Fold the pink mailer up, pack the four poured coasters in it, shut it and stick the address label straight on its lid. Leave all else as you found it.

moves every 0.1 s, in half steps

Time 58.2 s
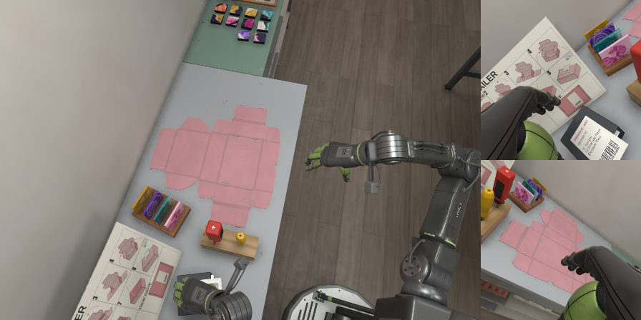C564 R563718344501600500406501534096t515488623i521606624m504606625r487607622l472604602e652704344 L472735263500600500594500466096t515512623i521394624m504394625r487393622l472396602e507721186

R502498496 L502498496
Lt500501499i500498499
Lt500508497i500491496m500495498r500498499
Lt499515492i500484491m500490494r500492495l499495497
Lt501520487i500478485m500481487r500485490l499489492
Lt502517486m500481486r500483488l498482484
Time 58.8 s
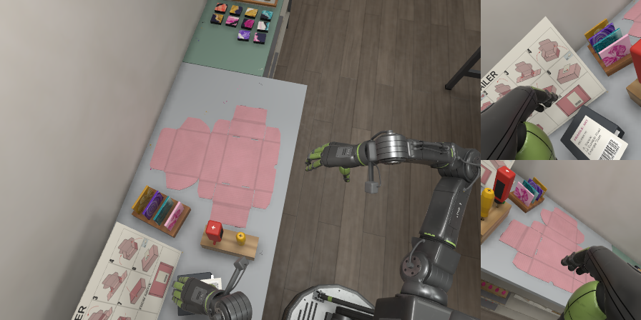C564 R563718343501600500406501534096t515488623i521606624m504606625r487607622l472604602e652704344 L472735263500600500594500466096t515523618i521385620m504387621r487388619l471393601e507721186

Lt499510491i500490490m500487490l499487487
Lt499505494i500495494m500493494r500492494
Lt499501498r500494495l499496495
Lm500499499l499497496
Rt500499499i500502499
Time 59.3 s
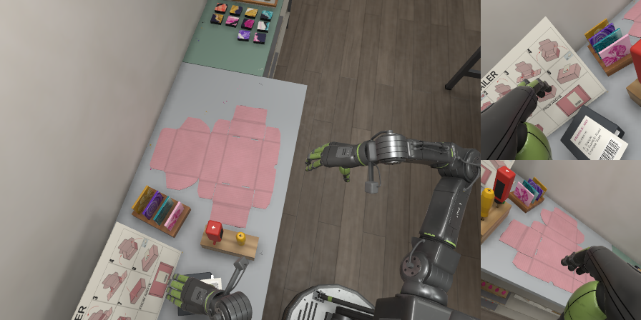C564 R563718343501600500406501534096t515488623i521606624m504606625r487607622l472604602e652704344 L472735263500600500594500466096t515536606i521370607m504369608r487370605l470378587e507721186

Rt500492497i500509496m500505498r500503499 Ll499497496
Rt498485492i500518489m500512493r500509495l499505497
Rt500480488i500521486m500520487r500516490l499511492
Rt500484487i500515488m500515488r500517488l498518484
Rt499490491i500509491m500509492r500511491l499513487
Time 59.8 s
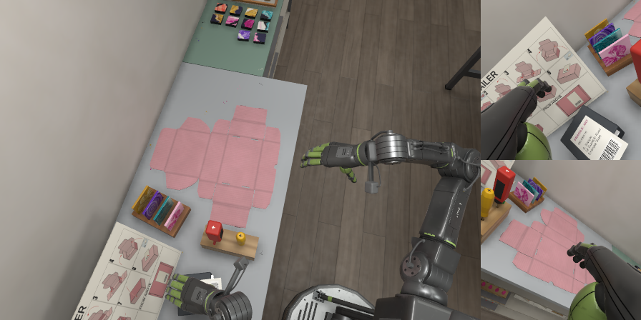C564 R563718343501600500406501534096t515468612i521625612m504624614r487622613l471615594e652704344 L472735263500600500594500466096t515536606i521370607m504370608r487369605l470377586e507721186

Rt500496494m500506494r500507494
Rr500506495l499504495
Rl499504496
L495494493
Rl499503496 L474484471498498499500
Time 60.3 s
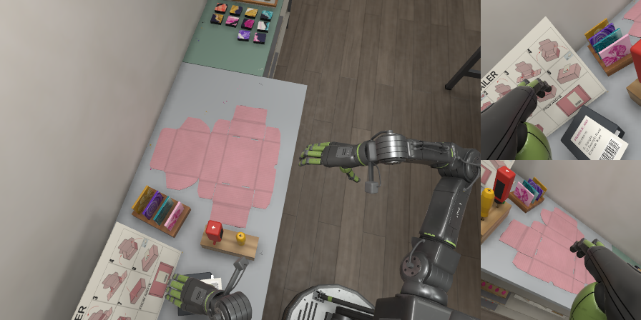C564 R563718343501600500406501534096t515464606i521629607m504630608r487631605l470624585e652704344 L472735263500600500594500466096t515536606i521370607m504370608r487369605l470377586e507720185

L443468435495494497500
Rl500501499 L415452394493492496500e495478466
R500496496 L399442354492492494500e496476451
L402440327492492489500e500472444
L417444314496494487500e501468440
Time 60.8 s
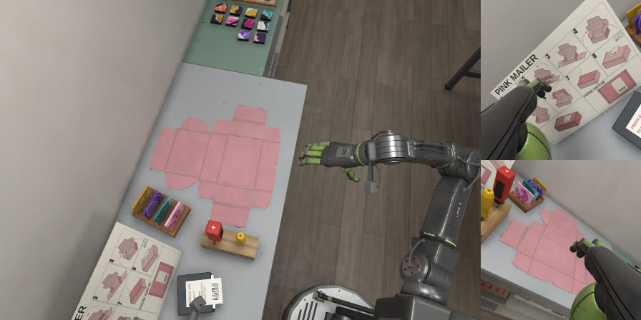C564 R563718344501600500406501534096t515464606i521629607m504630608r487631605l469625583e653704344 L452724237505600495596493471096t515536606i521370607m504370608r487369605l470377586e506715176

L503496495500500500500
hold
hold
hold
hold
hold
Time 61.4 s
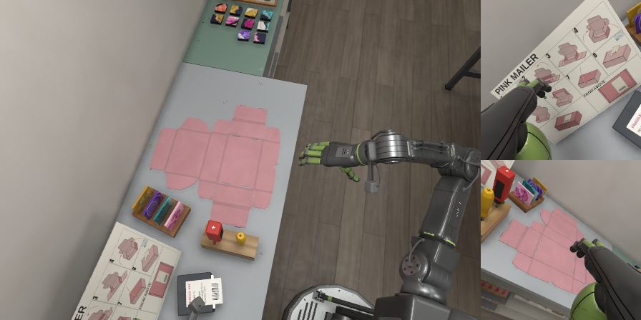C564 R563718344501600500406501534096t515464606i521629607m504630608r487631605l469625583e653704344 L452724237506600494596493471096t515536606i521370607m504370608r487369605l470377586e506715176

B500497500
B501493500
B501488501
B501482501
B502476501
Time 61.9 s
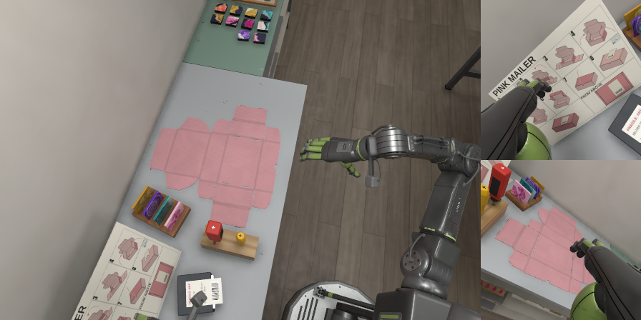C564 R564718348501600500406501534096t515464606i521629607m504630608r487631605l469625583e653704349 L454724241506600495596493472096t515536606i521370607m504370608r487369605l470377586e507715180

B503472502
B503468503
B503463503
B503459504
B503455504
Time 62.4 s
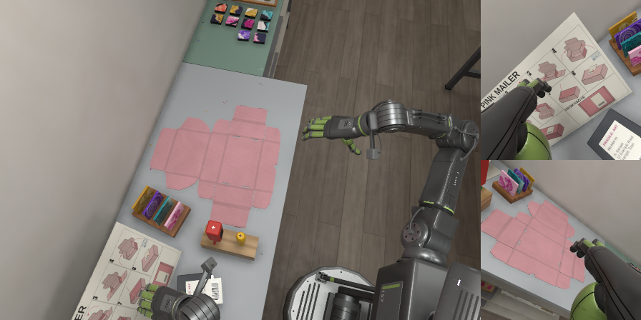C564 R567718365501600500405501533096t515464606i521629607m504630608r487631605l469625583e657704367 L458724256505600495596493473096t515536606i521370607m504370608r487369605l470377586e513715197

R503498499 B504452504
B504449505
B505446505
B505443505
B505441505
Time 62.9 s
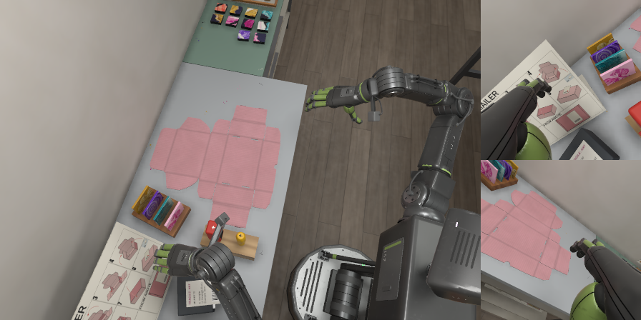C564 R572718395501600500405501531096t515464606i521629607m504630608r487631605l469625583e662704395 L466724284506600495597493475096t515536606i521370607m504370608r487369605l470377586e520715223

B505439506
B505438506
B505437506
B505437506
B505437506
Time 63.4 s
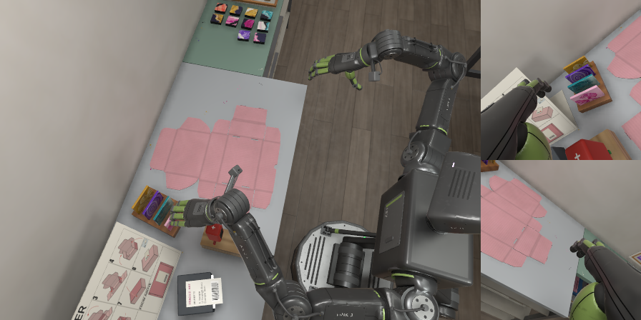C564 R577718424501600500404501529096t515464606i521629607m504630608r487631605l469625583e667704429 L473724312506600495597493477096t515536606i521370607m504370608r487369605l470377586e529715254

B505438506
B505438506
B505439506
B505441505
B505444505
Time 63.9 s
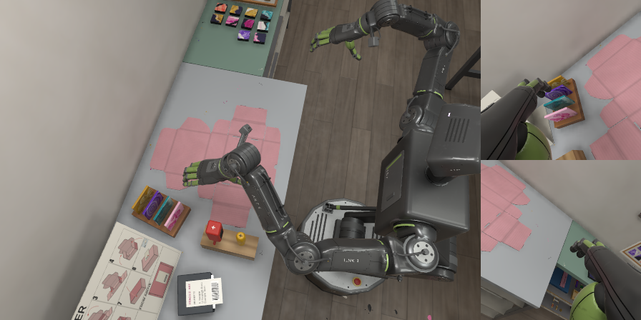C564 R582718459501600500404501526096t515464606i521629607m504630608r487631605l469625583e671704463 L480724344506600495598493479096t515536606i521370607m504370608r487369605l470377586e537715285

B505446505
B504449505
B504452504
B504456504
B503460504
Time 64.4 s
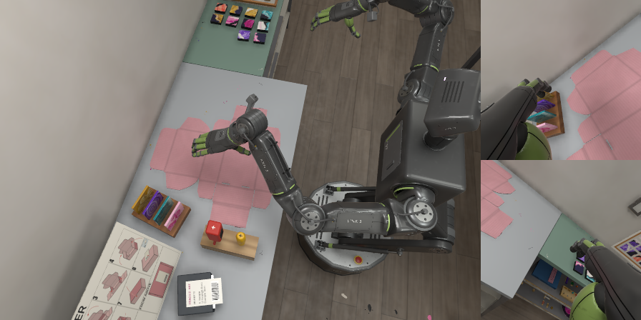C564 R584718484501600500403501525096t515464606i521629607m504630608r487631605l469625583e673704490 L485724367506600495598493481096t515536606i521370607m504370608r487369605l470377586e543715310

B503464503
B503468503
B502473503
B501478502
B501483501
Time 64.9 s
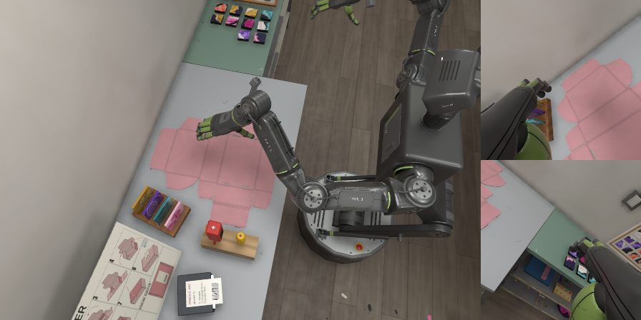C564 R586718498501600500403501524096t515464606i521629607m504630608r487631605l469625583e675704507 L487724380506600495598493482096t515536606i521370607m504370608r487369605l470377586e547715325

B501488501
B501493501
hold
hold
hold
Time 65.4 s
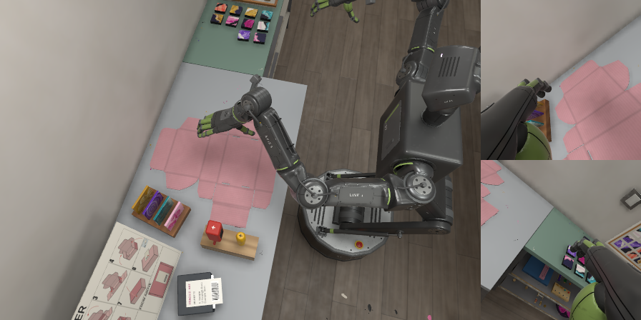C564 R586718500501600500403501524096t515464606i521629607m504630608r487631605l469625583e675704511 L488724382506600495598493482096t515536606i521370607m504370608r487369605l470377586e547715328

hold
hold
hold
hold
hold
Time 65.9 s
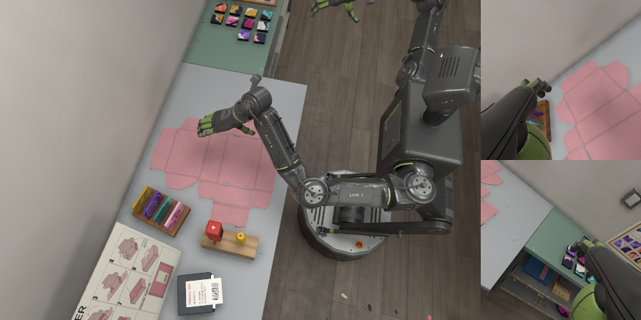C564 R586718501501600500403501524096t515464606i521629607m504630608r487631605l469625583e675704511 L488724383506600495598493482096t515536606i521370607m504370608r487369605l470377586e547715328

hold
L494502486
L475518451502500496500e497518483
L452542401503500490500e500542464
L437566355504500488500e501556449
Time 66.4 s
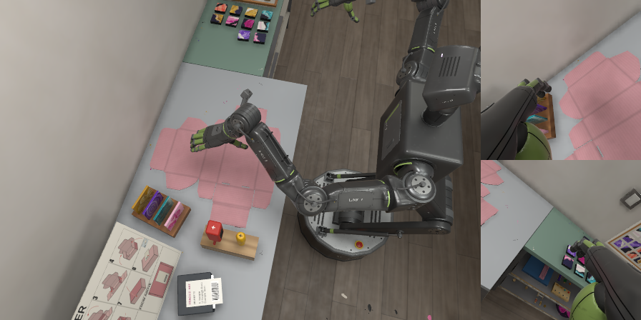C564 R586718501501600500403501524096t515464606i521629607m504630608r487631605l469625583e675704511 L480730368510599497598489482096t515536606i521370607m504370608r487369605l470377586e547719324

L441580333502498487500e507554443
L459578347501498489500e508548448
L479556391499500493500e509534464
R504498502 L495524448
L501504489
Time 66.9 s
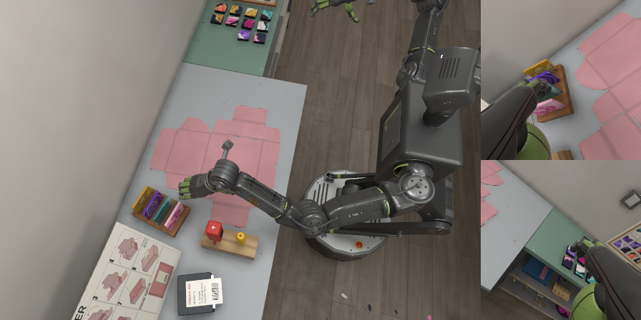C564 R586718500501600500403501524096t515464606i521629607m504630608r487631605l469625583e675704511 L473745339518598497597482482096t515536606i521370607m504370608r487369605l470377586e549730312

L502498501
hold
hold
hold
hold
L504496497
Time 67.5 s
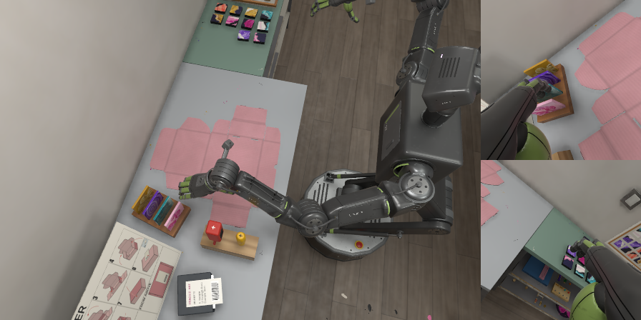C564 R586718501501600500403501524096t515464606i521629607m504630608r487631605l469625583e675704511 L472745340517598497597482482096t515536606i521370607m504370608r487369605l470377586e549730313

hold
L504496497
hold
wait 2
R502498501
R498500508498502504500
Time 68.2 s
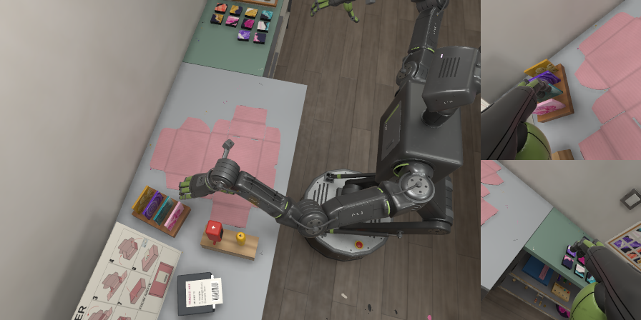C564 R586718501500600500403500524096t515464606i521629607m504630608r487631605l469625583e675704511 L473745339517598497597482482096t515536606i521370607m504370608r487369605l470377586e549730312

R495502515495504504500
R490504524492506507500
R485506533491506509500 L501498498
R481512537491508509500
R477518545488510510500
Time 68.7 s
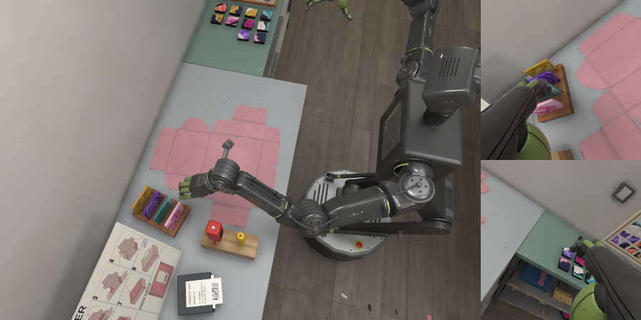C564 R581721509493599492405496530096t515464606i521629607m504630608r487631605l469625583e673712513 L473745340517598497597482482096t515536606i521370607m504370608r487369605l470377586e549730312

R472526546486510511500
R465534547486510511500
R458542548485512508500e454570510
R450552544483512507500e448564505
R442560535484510505500e439568500
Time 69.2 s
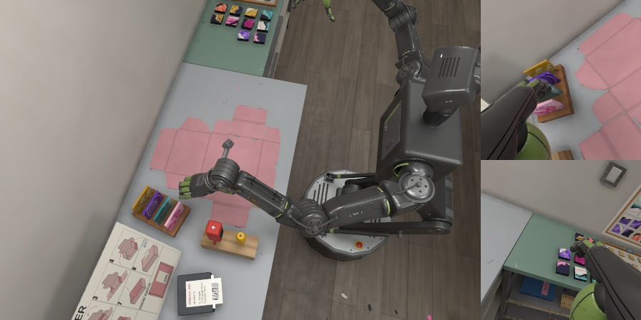C564 R568733522483596477409494540096t515464606i521629607m504630608r487631605l469625583e661731516 L473745340517598497597482482096t515536606i521370607m504370608r487369605l470377586e549730312

R432570524483508503500e428572495
R420574511484508501500e419568488
R412580496486506497500e412564480
R405580479487502495500e405558471
R399580460488498492500e397550463
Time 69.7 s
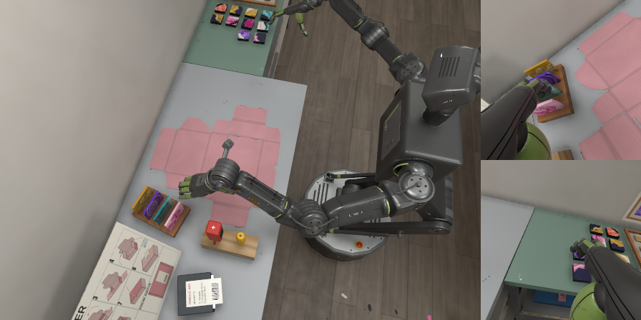C564 R544754521485592463410503544096t515464606i521630607m504630608r487631605l469625583e638749512 L473745340517598497597482482096t515536606i521370607m504370608r487369605l470377586e549730312

R395576442492496489500e395540455
R395568424497494489500e394532448
R398558410501492489500e396522440
R402550398504490488500e399512435
R407540387506488488500e403500430
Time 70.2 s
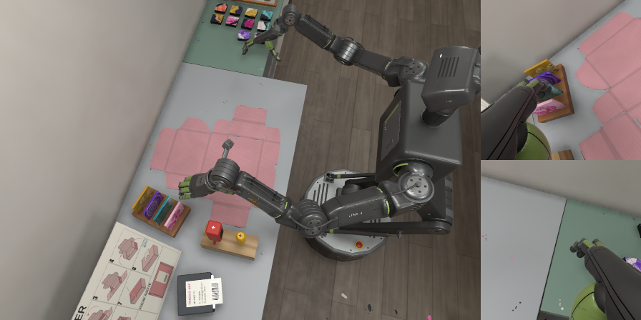C564 R517772498499592461408515537096t515464606i521630607m504630608r487631605l469625583e610756497 L473745339517598497597482482096t515536606i521370607m504370608r487369605l470377586e549730312

R416530383511486488500e410494425
R426518381513484491500e418490422
R436512384515484492500e427484422
R446504390517486493500e435478424
R457496395519486494500e445476427
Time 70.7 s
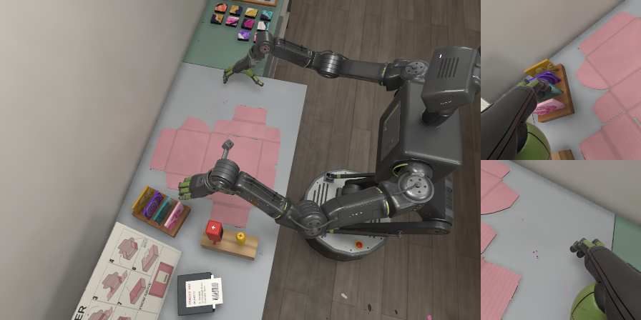C564 R499776467513596475405519526096t515464606i521630607m504630608r487631605l469625583e589753476 L472745339517598497597482482096t515536606i521370607m504370608r487369605l470377586e549730312

R464492403520486497500e452474431
R472490414518488496500e459472434
R479488426517490497500
R484490438516492499500
R490488450513492500500
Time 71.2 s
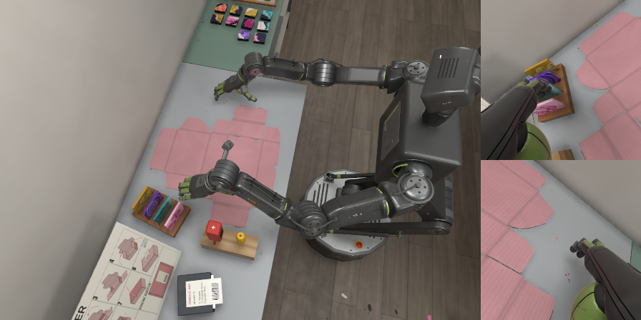C564 R492774447517598493404518519096t515464606i521629607m504630608r487631605l469625583e579746460 L472745339517598497597482482096t515536606i521370607m504370608r487369605l470377586e549730312

R494490463509494500500
R498492477506496501500
R500494487
hold
hold
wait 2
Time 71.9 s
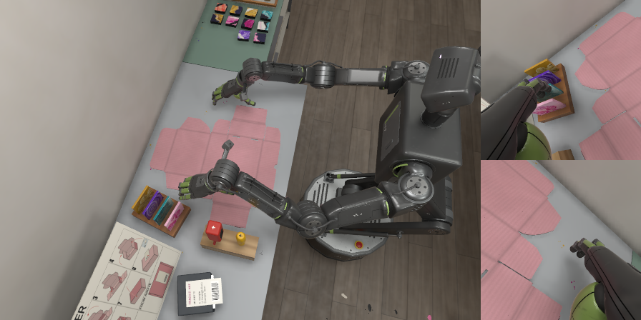C564 R491773442517599497403517518096t515464606i521629607m504630608r487631605l469625583e578744456 L472745339517598497597482482096t515536606i521370607m504370608r487369605l470377586e549730312

hold
R505496503
hold
R505496503
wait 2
R504502500t500504505i500496504m500496504r500495504l501497504 L504508502t500496504i500505504m500504504r500504504l501501501
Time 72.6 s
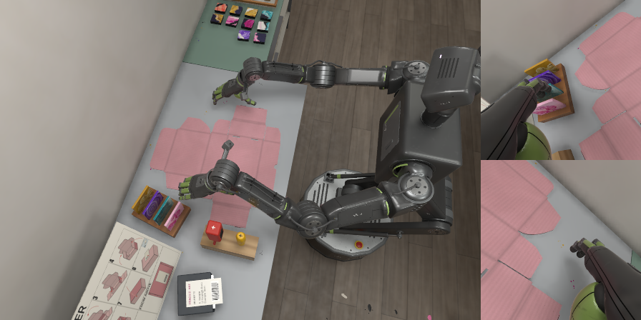C564 R491772443517599497403517517096t515464606i521629607m504630608r487631605l469625583e578744456 L472745339517598497597482482096t515536606i521370607m504370608r487369605l470377586e549730312

R502504501t500504504i500498502m500499501r500494505l502496505 L504520502t500496503i500503502m500502501r500506505l501502503
R502504501t500503503i500496503m500496503 L502526501t500497503i500504504m500505504r500504504l501504504
R502502501t500506505i500490508m500490508r500495504l501495505 L502524501t500493506i500509508m500511509r500506504l501505505
R504504502t500509508i500495505m500495504l501497503 L504524502t500491507i500510508m500510508r500505504
R504504502t500507504i500496502m500499500r500496503l501497503 L504524502i500503501m500501500r500505504
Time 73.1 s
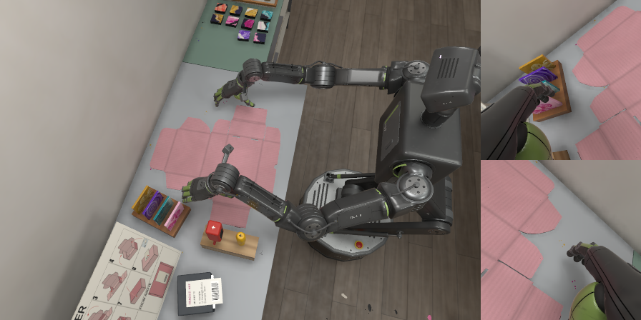C564 R491774442517598497403517517096t515472614i521621615m504621616r487623611l471618591e578745456 L472752339517598497597482482096t515528614i521380616m504380618r487377611l472383593e550734311

R504504502t500498499i500495503m500496503r500495503l501497503 L504524502t500486507i500507503m500503500r500506505l500503503
R502504501t500502501i500488508m500489508r500490507l500490508 L504524502t500500501i500510507m500511507r500509506l500509507
R502504501t500506504i500490507r500488508l500489509 L502524501t500496503i500509507m500511508r500511507l500509507
R503504499t500508505i500488507m500488507r500489507l500489508 L502522501t500497502i500511506m500510507r500510506l500508506
R504504500t500507504i500493503m500495503r500495503l500495504 L503524499t500493504r500506503l500505503
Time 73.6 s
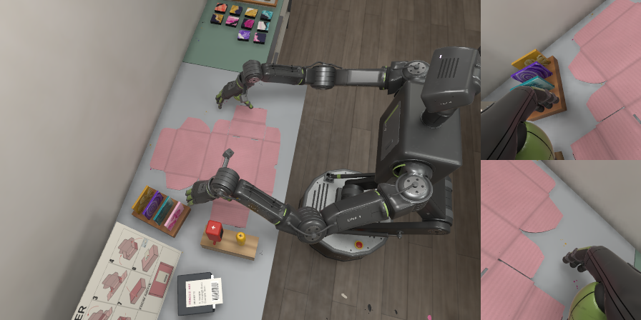C564 R491776442517598497403517518096t515479618i521609622m504611623r487610620l472607600e578746456 L472759339517598497597482482096t515519620i521391623m504391624r488390620l472393601e551739310

R504502502t500507504i500494503m500491503r500494501l500495503 L503524499t500492503i500505502m500505501r500506501l500505503
R504502502t500508504i500495502m500495501r500494501 L504524502t500489503i500502501m500506500r500506500
R502504501t500513504i500496501m500490501r500489500l501493504 L504524502t500489502i500507501m500511500r500510500l501505503
R502504501t500514502i500496500m500495500r500494500 L502524501i500508501m500506501r500506500l501505503
R502504501i500492500m500490500r500491500 L502524501t500493500i500511500m500506500r500506500l500505503
